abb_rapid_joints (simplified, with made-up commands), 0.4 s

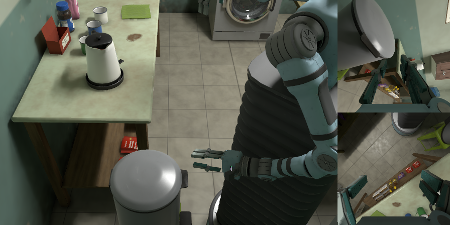R joints 70 0 45 0 -115 0, 552 -212 1126, 0 0 -100, 0 100 0, 120. L joints -46 4 89 -142 -39 47, 195 316 887, 91 36 -22, 32 -24 91, 34. Torso joints 488. Camera -180 892 1779, 47 -53 -70, -74 -67 0
T_ROB_R: MoveAbsJ [69.6,0.0,45.5,0.0,-115.2,0.0], v10, fine, tool0;
T_ROB_R: g_MoveTo 120.0;
T_ROB_L: MoveAbsJ [-46.5,3.7,88.6,-141.8,-39.2,47.0], v10, fine, tool0;
T_ROB_L: g_MoveTo 33.8;
Set_torso [488.2];

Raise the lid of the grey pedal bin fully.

T_ROB_L: MoveAbsJ [-42.2,-0.4,77.9,-134.5,-47.8,49.8], v150, fine, tool0;
